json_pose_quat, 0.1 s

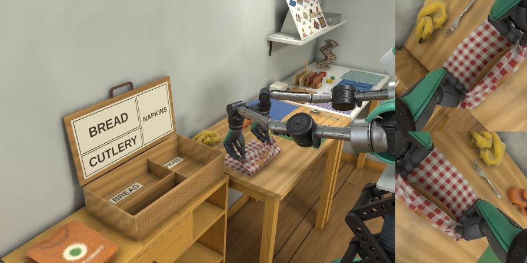R 586 -57 860, -60 -4 -80, 80 7 -60, 0, tips 15 36 125, 17 51 125, 4 47 125, -13 47 122, -27 49 109. L 600 127 866, -60 14 -79, -77 19 61, 0, tips 13 -41 124, 22 -48 125, 3 -49 126, -12 -47 122, -28 -49 109. Base. Camera -87 1342 1712, 54 -70 -46, -80 -61 0
{"right": {"position": [0.586, -0.057, 0.860], "rotation": [0.220, -0.642, -0.697, 0.229], "gripper": 0.000, "thumb": [0.015, 0.036, 0.125], "index": [0.017, 0.051, 0.125], "middle": [0.004, 0.047, 0.125], "ring": [-0.013, 0.047, 0.122], "little": [-0.027, 0.049, 0.109]}, "left": {"position": [0.600, 0.127, 0.866], "rotation": [0.203, 0.585, -0.744, -0.252], "gripper": 0.000, "thumb": [0.013, -0.041, 0.124], "index": [0.022, -0.048, 0.125], "middle": [0.003, -0.049, 0.126], "ring": [-0.012, -0.047, 0.122], "little": [-0.028, -0.049, 0.109]}, "base": [0.000, 0.000, 0.000]}

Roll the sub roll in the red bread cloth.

{"right": {"position": [0.587, -0.058, 0.859], "rotation": [0.218, -0.645, -0.696, 0.229], "thumb": [0.018, 0.059, 0.115], "index": [0.019, 0.037, 0.120], "middle": [0.005, 0.041, 0.122], "ring": [-0.013, 0.048, 0.122]}, "left": {"position": [0.601, 0.129, 0.865], "rotation": [0.199, 0.588, -0.742, -0.253], "thumb": [0.020, -0.076, 0.104], "index": [0.018, -0.027, 0.114], "middle": [0.005, -0.036, 0.120]}}
